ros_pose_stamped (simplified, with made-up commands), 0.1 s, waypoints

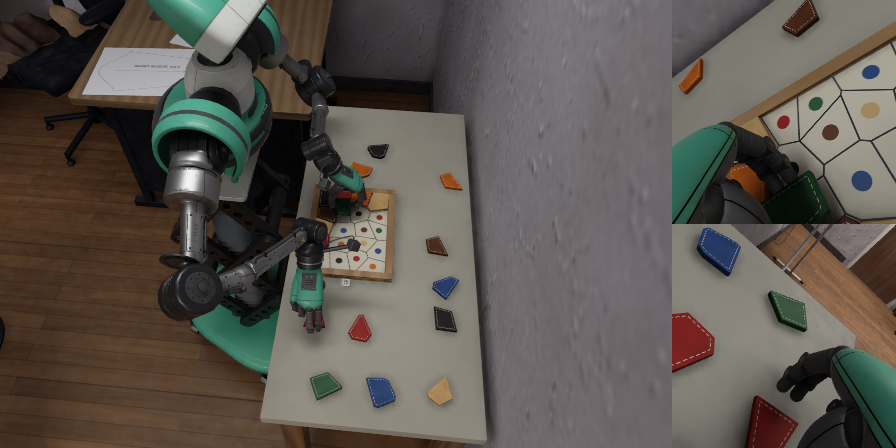R 265 -357 33, 0 1 -100, 5 -100 -1, 69, tips 14 5 124, 24 89 125, 6 89 125, -10 41 66, -21 39 59. L 306 -28 52, -16 -4 -99, -98 -15 16, 41, tips 15 -15 125, 24 -71 126, 7 -71 126, -10 -42 58, -22 -41 53. Base. Camera 372 -967 1196, -6 60 -79, 100 10 0
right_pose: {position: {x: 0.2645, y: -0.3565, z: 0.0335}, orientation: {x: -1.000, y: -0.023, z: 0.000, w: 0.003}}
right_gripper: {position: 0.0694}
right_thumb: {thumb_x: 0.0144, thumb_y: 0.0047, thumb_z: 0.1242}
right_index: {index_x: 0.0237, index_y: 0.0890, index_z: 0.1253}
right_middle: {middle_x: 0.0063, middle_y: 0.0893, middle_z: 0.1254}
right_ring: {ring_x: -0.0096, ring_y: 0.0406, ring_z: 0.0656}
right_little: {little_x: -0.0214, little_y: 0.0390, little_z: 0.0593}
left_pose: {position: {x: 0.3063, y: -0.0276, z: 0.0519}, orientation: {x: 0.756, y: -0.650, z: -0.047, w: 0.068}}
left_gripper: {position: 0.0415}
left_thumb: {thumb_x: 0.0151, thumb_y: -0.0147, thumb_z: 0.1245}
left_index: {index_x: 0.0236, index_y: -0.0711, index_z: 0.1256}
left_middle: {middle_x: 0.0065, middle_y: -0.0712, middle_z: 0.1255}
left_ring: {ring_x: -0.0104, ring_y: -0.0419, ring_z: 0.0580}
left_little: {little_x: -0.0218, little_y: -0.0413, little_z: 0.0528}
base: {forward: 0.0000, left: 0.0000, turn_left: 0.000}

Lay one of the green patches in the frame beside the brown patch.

right_pose: {position: {x: 0.2646, y: -0.3570, z: 0.0337}, orientation: {x: -1.000, y: -0.025, z: 0.000, w: 0.001}}
right_gripper: {position: 0.0698}
right_thumb: {thumb_x: 0.0144, thumb_y: 0.0045, thumb_z: 0.1242}
right_index: {index_x: 0.0237, index_y: 0.0895, index_z: 0.1253}
right_middle: {middle_x: 0.0063, middle_y: 0.0892, middle_z: 0.1254}
right_little: {little_x: -0.0211, little_y: 0.0391, little_z: 0.0592}
left_pose: {position: {x: 0.3045, y: -0.0290, z: 0.0500}, orientation: {x: 0.760, y: -0.645, z: -0.049, w: 0.071}}
left_gripper: {position: 0.0277}
left_thumb: {thumb_x: 0.0161, thumb_y: -0.0207, thumb_z: 0.1235}
left_index: {index_x: 0.0237, index_y: -0.0677, index_z: 0.1252}
left_middle: {middle_x: 0.0062, middle_y: -0.0678, middle_z: 0.1249}
left_ring: {ring_x: -0.0104, ring_y: -0.0419, ring_z: 0.0590}
left_little: {little_x: -0.0208, little_y: -0.0403, little_z: 0.0538}
base: {forward: 0.0006, left: -0.0006, turn_left: 0.000}
